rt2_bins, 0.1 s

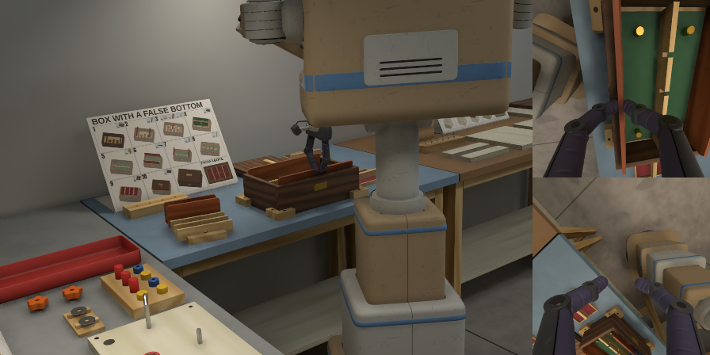R 291 -238 1073, 0 0 -100, -99 16 0, 34, tips 0 -25 146, 0 25 147. L 291 156 929, 12 8 -99, 85 51 14, 0, tips 0 8 145, 0 -8 146. Base. Camera -1376 326 1381, 96 -2 -27, -4 -100 -7

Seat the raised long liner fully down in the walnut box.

0 128 128 128 128 128 128 186 128 128 128 128 128 128 129 128 128 124 134 128 255 128 128 128 128 128 128 128 128 128
